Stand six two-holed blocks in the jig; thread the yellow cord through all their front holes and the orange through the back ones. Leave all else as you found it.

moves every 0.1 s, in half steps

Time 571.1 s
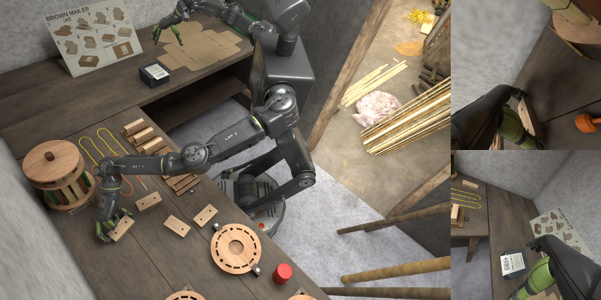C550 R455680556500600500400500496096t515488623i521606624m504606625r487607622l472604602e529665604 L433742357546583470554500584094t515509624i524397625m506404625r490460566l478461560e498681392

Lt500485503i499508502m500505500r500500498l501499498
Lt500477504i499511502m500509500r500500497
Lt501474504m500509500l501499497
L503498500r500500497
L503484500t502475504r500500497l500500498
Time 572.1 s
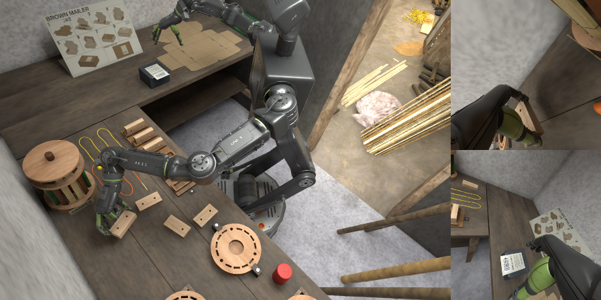C550 R455680556500600500400500496096t515488623i521606624m504606625r487607622l472604602e530665604 L437728359541587473555500584080t516500626i524410628m505401626r491460558l479459553e504676379

L560462510520504523500t497484501r499499498l500499498
L572462514524502525500
L577464517524502525500
L573468519524504525500m501519499r500499499l500500499
L565474526525506526500
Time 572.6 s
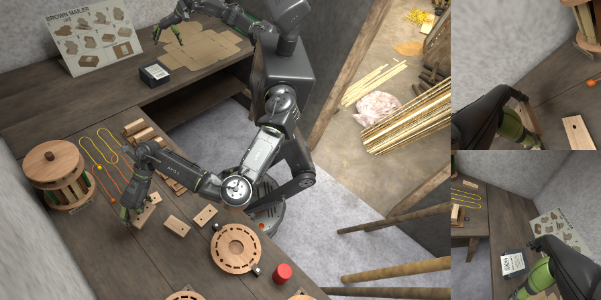C550 R455679555500600500400500496096t515488623i521606624m504606625r487607622l472604602e529665604 L454718364517598491559497581081t515501626i524410628m506401626r490458556l478458551e528673357

L556478532525504526500
L546484542526504525500
L537488550526504525500e558472473
L527492558525504526500e548474479
L518498563525504526500
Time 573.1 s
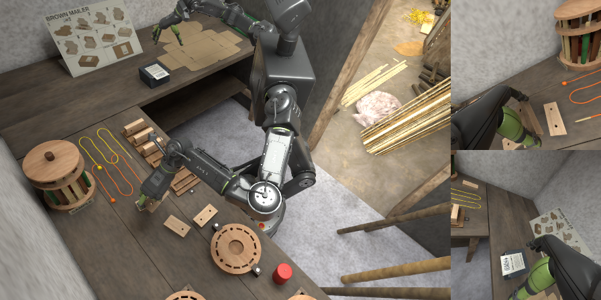C550 R455679555500600500400500496096t515488623i521606624m504606625r487607622l472604602e529665604 L463715378491599513563495577081t515501626i524409628m506401626r490458556l478458551e546667348

L510502570525506526500
L506502572525506526500
L505502574524504528500
L505504574524504528500
L504506575525504526500
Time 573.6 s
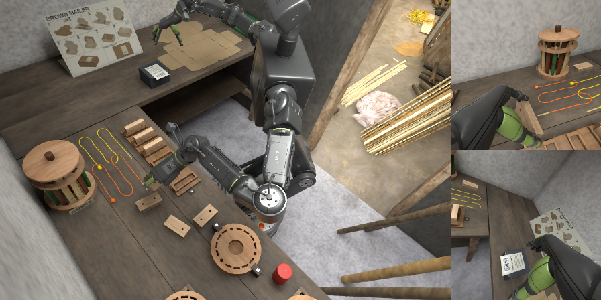C550 R455680556500600500400500496096t515488623i521606624m504606625r487607622l472604602e529665604 L463715399468588535568496573081t514501626i524409628m506401626r490458556l478458551e551668347

L502506574525504526500
L504506575524506528500
L504506575522506527500
L504510578522504527500i500496499r500499500e488546516
L504516578524504528500e489554522
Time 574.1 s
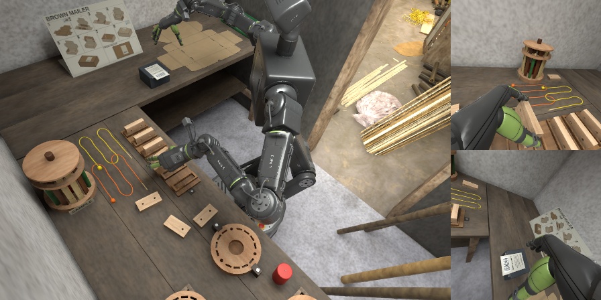C550 R455679556500600500400500496096t515488623i521606624m504606625r487607622l472604602e529665604 L462716421449567554572499569081t514501626i524409628m506401626r490458556l478458551e549677350

L503522562522504524500
L505530546517502518500
L506538532509502512500
L506550522
L505548514
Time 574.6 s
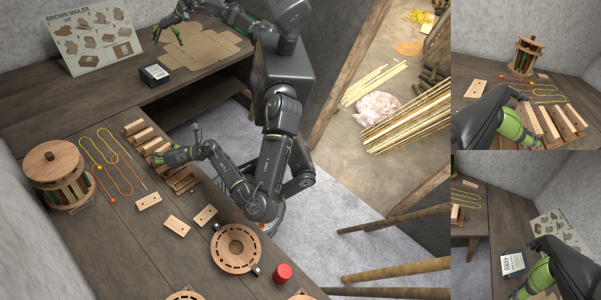C550 R455680556500600500400500496096t515488623i521606624m504606625r487607622l472604602e529665604 L462726432443555561574500568081t514501626i524409628m506401626r490457556l478458551e549691356

L504538508
L505522504
hold
L501502498
Lt500483502i499495499
hold
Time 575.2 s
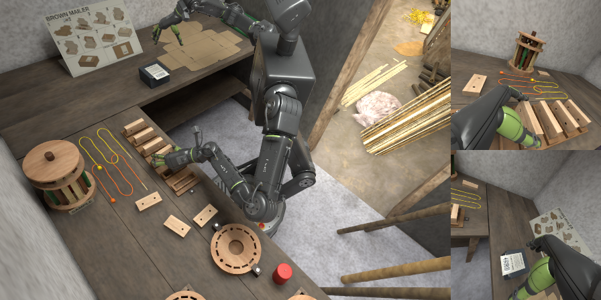C550 R455680556500600500400500496096t515488623i521606624m504606625r487607622l472604602e529665604 L463729433443555561574501567082t514501626i524408628m506401626r490457556l478458551e550694358

hold
L505506496502498504500
L508510496501496508500
L508512499e503506502
L506514499e497502500
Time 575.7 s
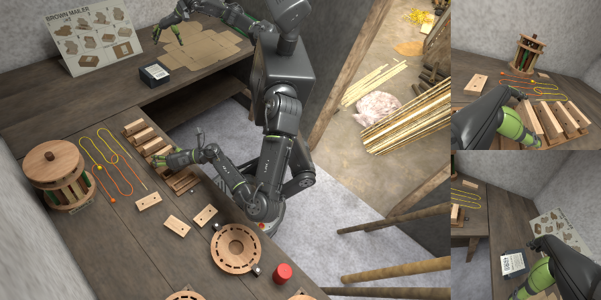C550 R455680556500600500400500496096t515488623i521606624m504606625r487607622l472604602e529665604 L463730433440552561573504569083t515501626i524405627m507401625r490457556l478458551e551696358

L501520498e499504502
L502528497e502506504
L504532495e502506504
L505536494e502506504
L505534494t497484502i495501500m498519500
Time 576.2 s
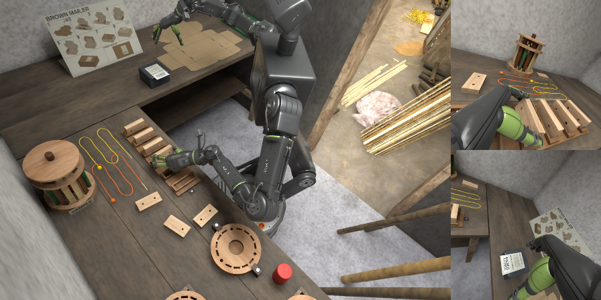C550 R455680556500600500400500496096t515488623i521606624m504606625r487607622l472604602e529666604 L463732433439551561573506568084t518501626i529404627m508401625r490457556l478458551e551697359

Lt498482502i495506501m498513500
hold
hold
L506524492504496495500
L506522492507496498500
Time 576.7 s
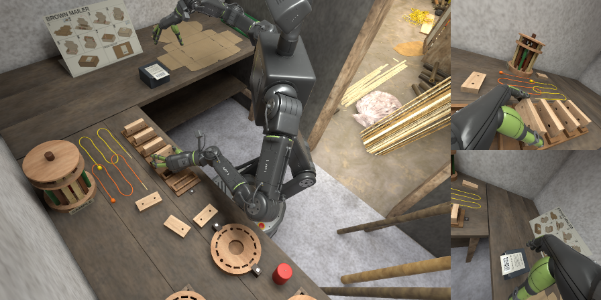C550 R455680556500600500400500496096t515488623i521606624m504606625r487607622l472604602e529666604 L463732433439549562573506568084t519502626i530405627m507401626r490457556l478458551e552697359

L507518490512496501500e522512504
L507514490515496506500e533520510
L504510491517494508500e532520511
L503508492515496506500e527518510
L503508492511498506500t500481501e524514508
